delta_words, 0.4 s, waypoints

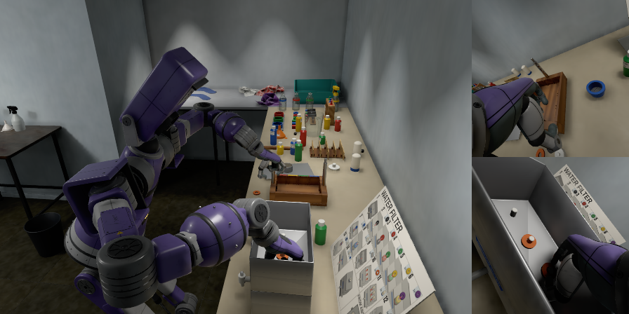R 90 646 634, -10 98 -15, 96 13 25, 16, tips 17 25 107, 17 68 108, 6 44 65, -10 42 58. L 117 664 1185, 0 100 0, -93 0 -36, 28, tips 16 -17 107, 16 -76 107, 6 -43 74, -10 -40 66. Base. Camera 818, -2 43 90, 100 4 0

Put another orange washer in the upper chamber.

R down 8 close 15t500502499i501496499m500500501r500500500 L right 0 open 1t500500500m500500499r500500499 B500500500
